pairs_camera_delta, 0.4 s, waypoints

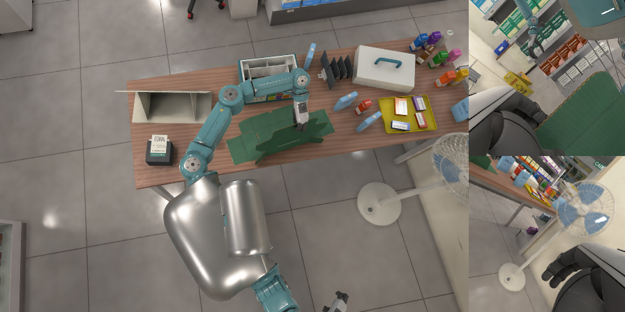R 401 598 1245, 13 18 98, 72 -70 3, 60, tips 15 9 124, 21 84 125, 4 84 126. L 272 -137 1326, 1 36 93, -29 -89 35, 18, tips 15 -30 124, 21 -64 125, 4 -62 126. Base. Camera 2278, 0 -30 -96

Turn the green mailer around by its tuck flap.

R: rotation rx=+0.0 ry=+0.2 rz=-0.1 grip=-1 thumb thumb_x=+0 thumb_y=+0 thumb_z=+0 index index_x=+0 index_y=-1 index_z=+0 middle middle_x=+0 middle_y=+0 middle_z=+0 | L: position x=+0 y=+0 z=+0 rotation rx=+0.2 ry=-0.1 rz=-0.9 grip=-13 thumb thumb_x=+0 thumb_y=-6 thumb_z=+0 index index_x=+0 index_y=+6 index_z=+0 middle middle_x=+0 middle_y=+9 middle_z=-1 | base forward=+0 left=+0 turn_left=+0.0
